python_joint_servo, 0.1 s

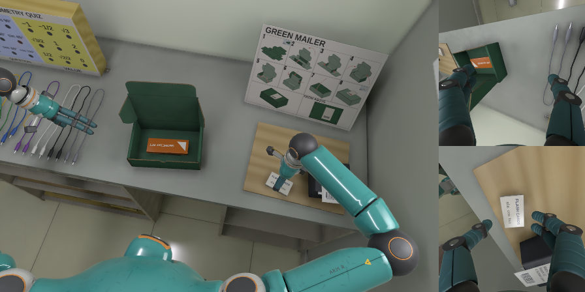R joints 64 94 -53 112 96 -81 67, 407 -391 927, -1 2 -100, 85 -52 -2, 67, tips 0 -43 145, 12 41 146, -12 41 146. L joints 76 68 -40 82 107 -94 -75, 526 261 1024, -2 -44 -90, 30 85 -43, 125, tips 0 72 146, 12 -70 147, -12 -70 146. Torso joints 460. Base. Camera 84 -167 1855, 42 -2 -91, 1 -100 3
right.servo_j([1.111, 1.641, -0.921, 1.958, 1.677, -1.422, 1.170])
right.gripper.move(0.067)
right.move_thumb(0.000, -0.043, 0.145)
right.move_index(0.012, 0.041, 0.146)
right.move_middle(-0.012, 0.041, 0.146)
left.servo_j([1.325, 1.193, -0.701, 1.440, 1.873, -1.642, -1.310])
left.gripper.move(0.125)
left.move_thumb(0.000, 0.072, 0.146)
left.move_index(0.012, -0.070, 0.147)
left.move_middle(-0.012, -0.070, 0.146)
torso.move(0.460)
base.move(0.000, 0.000, 0.000)

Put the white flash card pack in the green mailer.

right.servo_j([1.073, 1.627, -0.964, 1.954, 1.628, -1.355, 1.168])
right.move_index(0.012, 0.041, 0.147)
left.servo_j([1.326, 1.195, -0.700, 1.442, 1.873, -1.642, -1.308])
left.move_index(0.012, -0.070, 0.146)
left.move_middle(-0.012, -0.071, 0.146)
